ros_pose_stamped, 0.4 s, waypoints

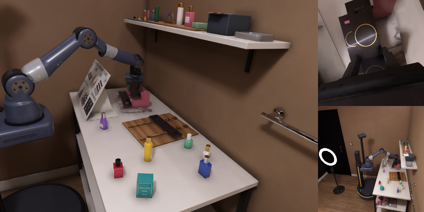R 707 108 120, 13 38 -92, 95 -32 0, 55. Base. Camera 8 -1103 605, 56 73 -40, 81 -58 7
pose: {position: {x: 0.7070, y: 0.1084, z: 0.1196}, orientation: {x: -0.795, y: -0.571, z: -0.165, w: 0.119}}
gripper: {position: 0.0554}
base: {forward: 0.0000, left: 0.0000, turn_left: 0.000}

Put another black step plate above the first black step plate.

pose: {position: {x: 0.7129, y: 0.1160, z: 0.1162}, orientation: {x: -0.795, y: -0.571, z: -0.166, w: 0.119}}
gripper: {position: 0.0461}
base: {forward: 0.0000, left: 0.0001, turn_left: 0.000}
